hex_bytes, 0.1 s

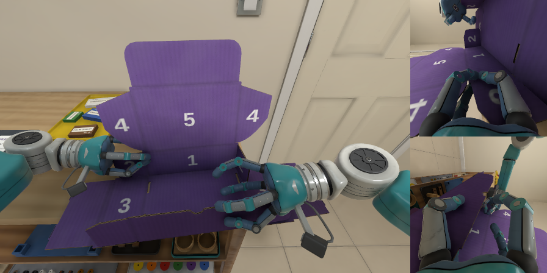R 35 275 159, -95 30 -3, -23 -67 70, 68, tips 0 -40 123, 41 0 123, 0 41 123, -42 0 123. L -137 288 269, 97 21 13, -4 68 -73, 2, tips 0 8 122, 8 0 122, 0 -7 122, -5 0 122. Base. Head 0 40. Camera 350, 0 64 76, 100 0 0

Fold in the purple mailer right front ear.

84D8597D580080080075A8007EE800800800800800800800800800800800800800800800800FFF800800800800800800800800800800800800800800800800800
